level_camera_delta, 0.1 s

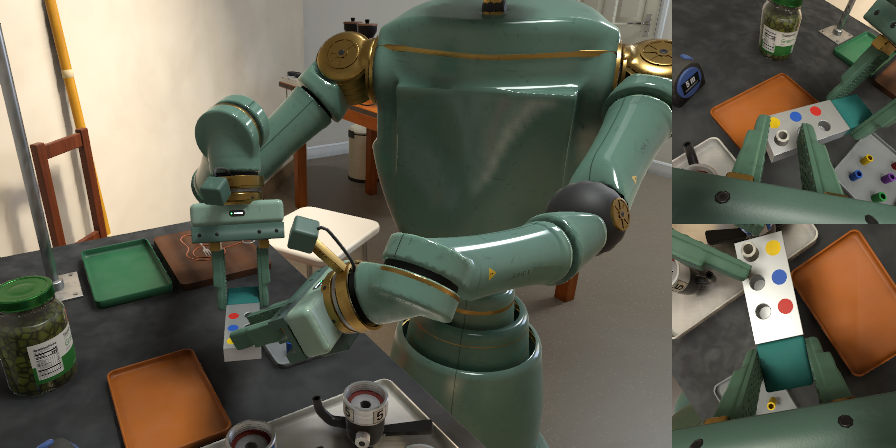R -118 352 596, 5 93 -37, -99 0 -14, 40. L -93 337 506, -81 48 34, 38 -1 92, 26. Camera 473, 0 39 92, 100 0 0

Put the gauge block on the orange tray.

R499500501500500500490 L511490495500500500500
